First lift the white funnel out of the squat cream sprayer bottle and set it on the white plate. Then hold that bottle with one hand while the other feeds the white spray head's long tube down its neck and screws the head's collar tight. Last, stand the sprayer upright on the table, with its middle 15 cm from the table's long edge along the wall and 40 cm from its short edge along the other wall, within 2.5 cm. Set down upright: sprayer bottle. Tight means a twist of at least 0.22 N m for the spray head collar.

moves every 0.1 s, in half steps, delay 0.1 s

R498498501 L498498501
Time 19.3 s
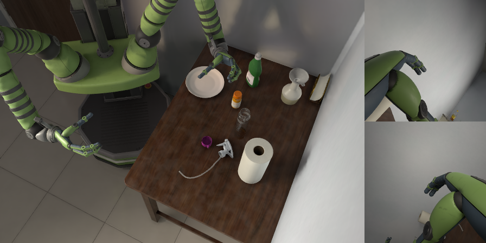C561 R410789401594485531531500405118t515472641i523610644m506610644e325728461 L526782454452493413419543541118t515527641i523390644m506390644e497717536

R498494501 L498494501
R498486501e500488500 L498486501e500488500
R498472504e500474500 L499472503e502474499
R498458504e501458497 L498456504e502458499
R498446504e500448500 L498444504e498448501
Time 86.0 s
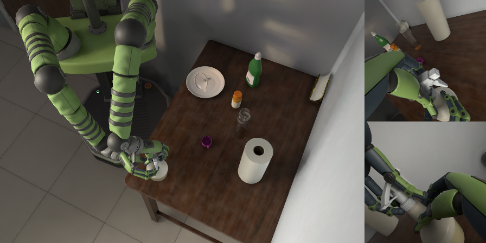C561 R463846390596527508511494401036t516514647i522564645m507566644e378749431 L464835390501600501407501463044t515496645i524438645m506437644e453714449

Lm500502500
L497498502498510501500t501486502i498511496m500504498
L497498502498524501500t501472503i497520493m500508496
L499498503498552501500t502460501i496525489m499512494
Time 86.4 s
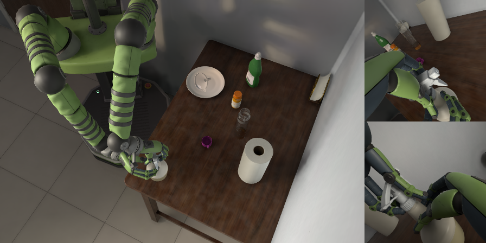C561 R463846390596527508511494401036t516514647i522564645m507566644e378749431 L464835390501600501406501465037t515491647i523439644m506439644e453713449

L498496504499578503500t500468499i497525489m499512494
L499498503499604503500t500468499i496527489m500515494e509446538
L499498503499620503500t500470498
L499498506499622503500m500515494
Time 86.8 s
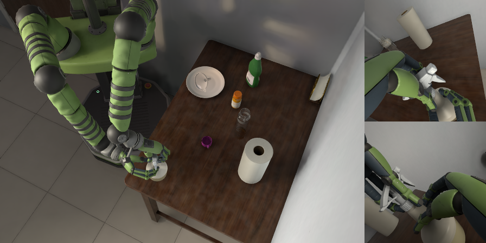C561 R463846390596527508510494401036t516514647i522564645m507565644e378749431 L464835389502600500401502510029t515484648i522440644m506440643e454705454

L497500507499618503500e514452539
L497500507501610504500
L498500508501602504500
Rt502532499 L498500508502590503500e570484520
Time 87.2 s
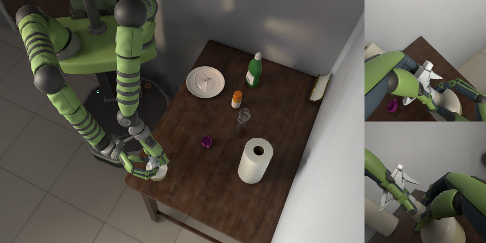C561 R463846390596527508510494401036t516514647i522564645m507565644e378749431 L464834389502600499429502570030t515485647i520440644m505441644e457698460

L501500509502570503500
L500500507502548503500
Lt499470499
hold
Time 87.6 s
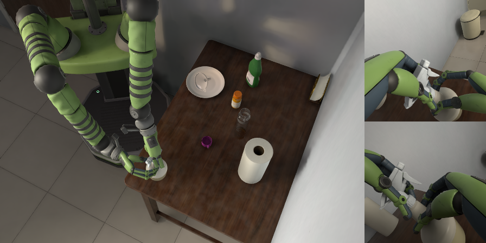C561 R463846390596527508510494401036t517514647i522564645m507565644e378749431 L464834390501600499460501592029t515485647i520440645m505441644e467697462

Rt501532500i498475490
hold
Lt498470499
Rt500532499m499489497 L501500504501502502500
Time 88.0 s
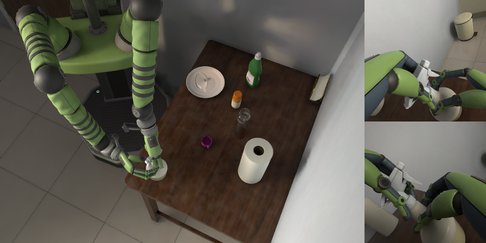C561 R463846390596527508510494401035t517514648i523564645m507565644e378748431 L464835390501600499462501593029t515484648i520440645m505440644e467697462

L501500504501510502500
L501500504501522502500
L501500504502544503500t498471498i499527488
L502500503504568502500
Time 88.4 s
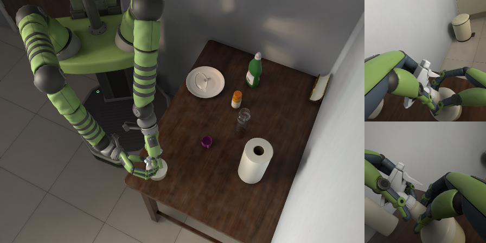C561 R463846390596527508510494401035t516514648i523563645m506565644e378748431 L464835390501600498469502595029t514484648i520440644m505440644e472698463

L502500503504590502500
L503500505504602502500i497525489m500514494
L503500505504606502500
L508500504503608501500t502470499i496522490m500515493
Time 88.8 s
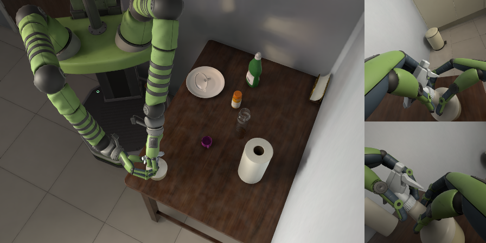C561 R463846390596527508510494401035t516514648i523563645m506565644e378748431 L463835390501600499519501598029t511485647i524442644m505439644e493703467

L507500503503610501500
L508500502503616501500e623606513
L510500500503622501500
Rt499532499i497476490 L509500499503628501500
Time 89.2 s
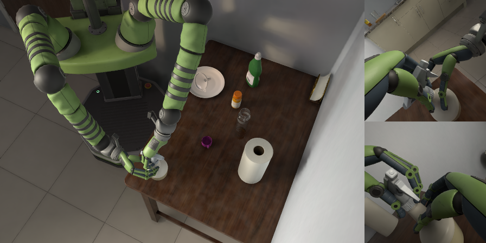C561 R463846390596527508510494401035t516514648i523564645m506565644e378748431 L463835390500600499574500567029t511485647i522442644m505439644e514718470

L507500500503630501500t503470499e520608455
L506500498502632499500
L503500498502632499500
L503500498501632497500
